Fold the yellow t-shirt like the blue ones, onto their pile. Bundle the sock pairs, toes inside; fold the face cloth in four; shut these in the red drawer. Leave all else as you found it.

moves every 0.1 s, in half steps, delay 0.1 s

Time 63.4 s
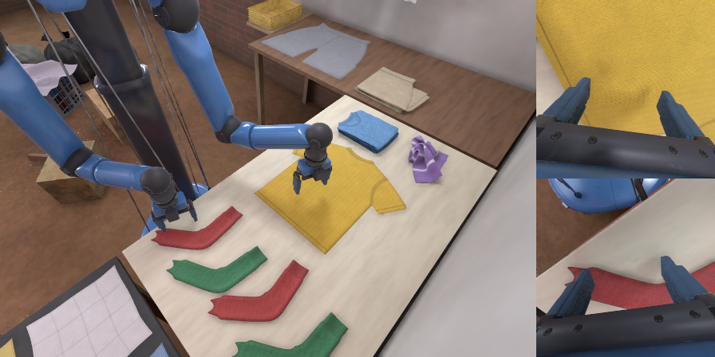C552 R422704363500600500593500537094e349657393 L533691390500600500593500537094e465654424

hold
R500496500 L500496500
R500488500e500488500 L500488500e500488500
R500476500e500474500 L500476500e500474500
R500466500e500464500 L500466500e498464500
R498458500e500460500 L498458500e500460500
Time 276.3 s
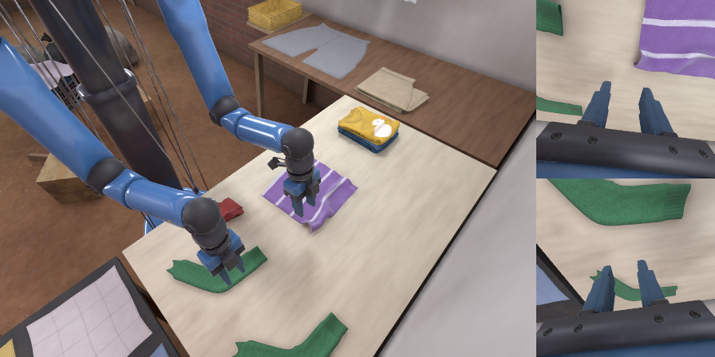C552 R476678308518597481573500569034e396635359 L524671353515598485573499568041e465635423

R535498410491500491500 L493486416491504495500
R536498407491500491500 L491486414491504495500
R537498409493500491500 L491486414493504495500
R537498411493500491500 L493486416493504493500
R534498420491500491500 L492490424493502495500
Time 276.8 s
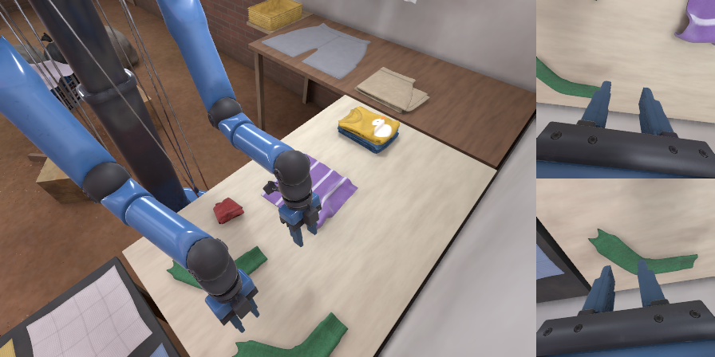C552 R486677282525593474573500569034e406625346 L522668329519595478576500565041e468627409

R530498433493500493500 L494492436495502495500
R523498454495500495500 L495494456495502497500
R514498474 L498496476
R507500491 L498498490
hold
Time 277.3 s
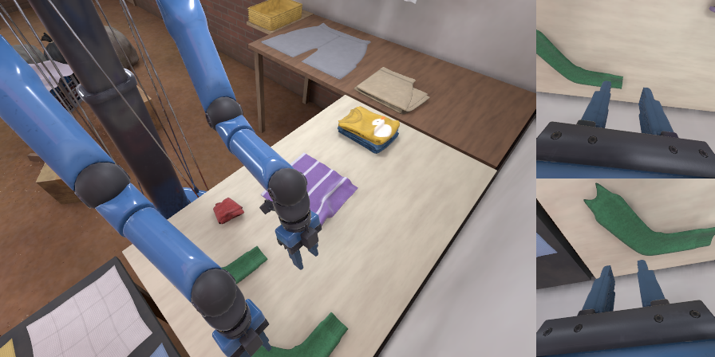C552 R492677267529591470573500569034e413614336 L521666315522594474577500564041e469621400

hold
L500498500
L500500500
R500508500e500510502 L500508500e498510502
R500522500e500526500 L500522502e498526502
R500538500e500538500 L500538502e498540502
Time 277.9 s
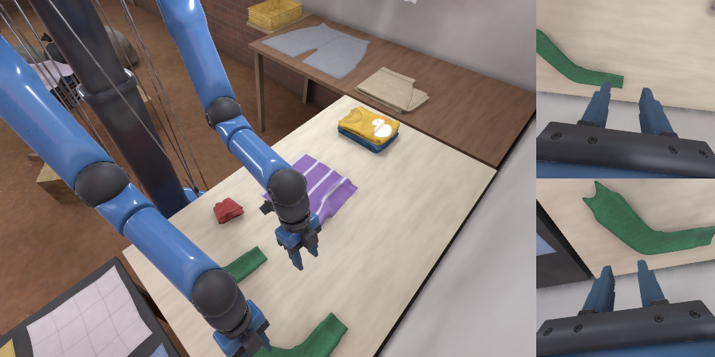C552 R492678267529591470573500569034e414614335 L520667315522594474577500564041e469621400

R502548500e500542500 L500548500e498544502
R502552500e502542500 L500552498e498544500
R500548500e500542500 L500548500e498544500
R500544500e500542502 L500544500e498544502
R500540500e498544502 L500542500e498544502
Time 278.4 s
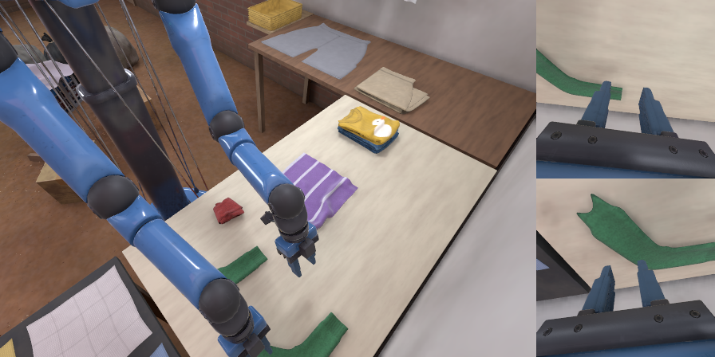C552 R492691267529591470573500569034e414625335 L521680315522594474577500564041e469633400

R500536502e498546502 L498536500e498544500
R500526502e496544503 L500524500e500540500
R500512500 L500512500
R498502500
hold
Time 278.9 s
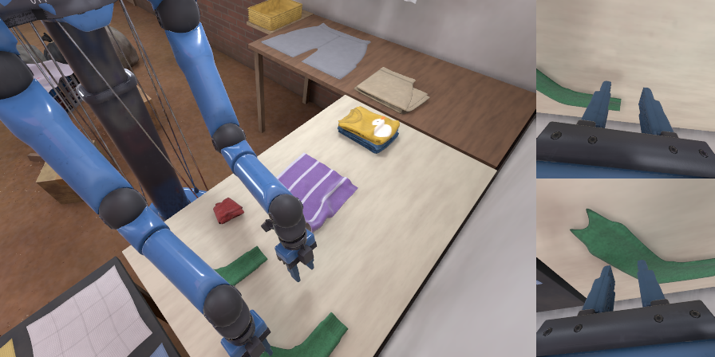C552 R492700267529591470573500569034e414636335 L521689315522594474577500564041e469643400

hold
hold
R504504497
R508508497
R512512496
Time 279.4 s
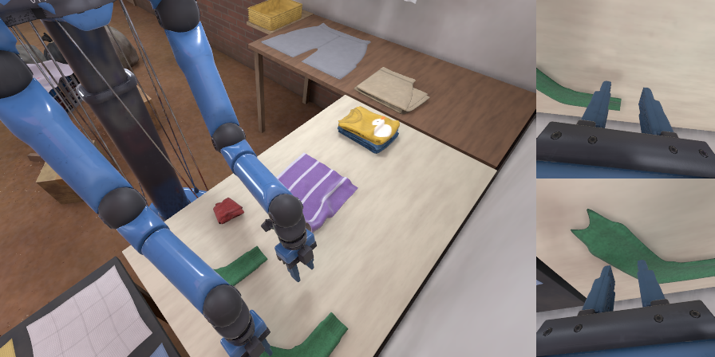C552 R492700267529591470573500569034e414635335 L520689315522594474577500564041e469643400

R512518496498500500500
R508522497
R504524499
R500518500
R498510500500500500497
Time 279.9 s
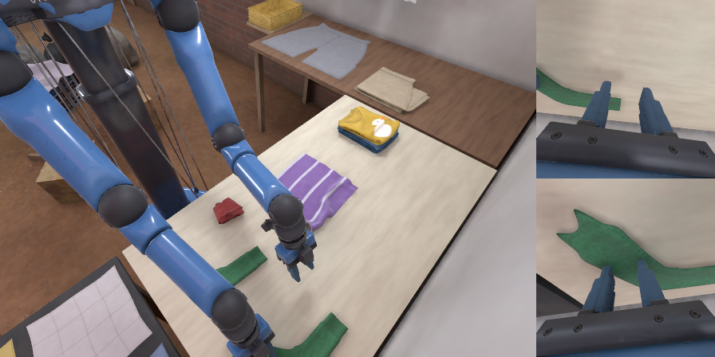C552 R495706266529591469573500569034e419628332 L521689315522594474577500564041e469643400

R496504503
R491502507
R484502515
R479502521
R474502528
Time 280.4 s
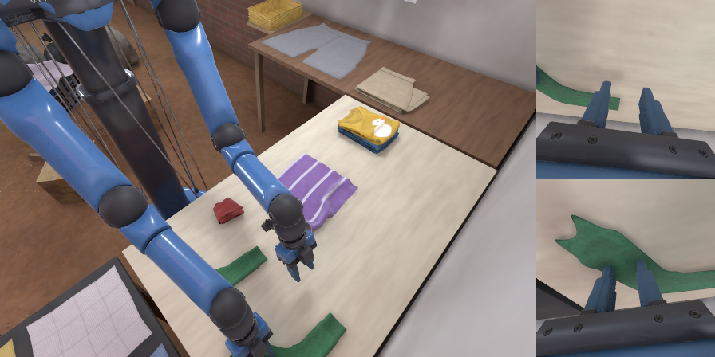C552 R493707268529591469573500568031e416633334 L520689315522594474577500564041e469643400

R470502531
R469502533
R469502533
R468502531
R468502531
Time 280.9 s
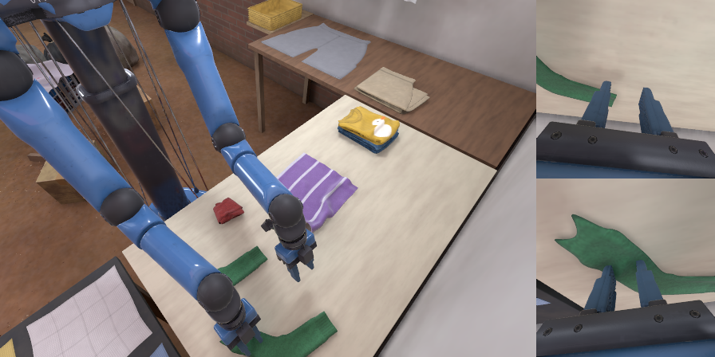C552 R485707276529590469573500569031e406647343 L520689315522594474577500564041e469643400

R469502533
R471502533
R472502529
R475502524
R485502519
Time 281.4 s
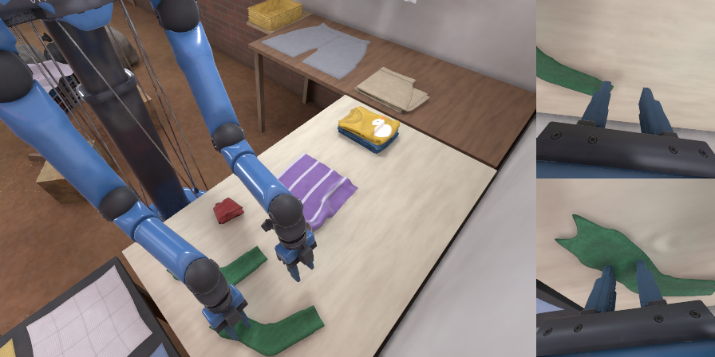C552 R477707284529590469573500569031e397655351 L520689315522594474577500564041e469643400

R490504512
hold
hold
hold
R498498500502502502500 L499504494
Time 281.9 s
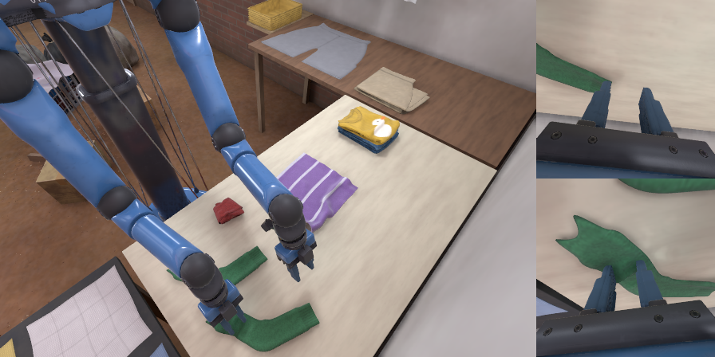C552 R475707287529590469573500569031e394657353 L520689315522594474577500564041e469643400

R496492501504506501504 L496510488
R496482501505514503500 L492516477500502498500
R494474501507522507505 L491520469
R494474501511526506500 L492520473
R492482499513528506506 L495516481
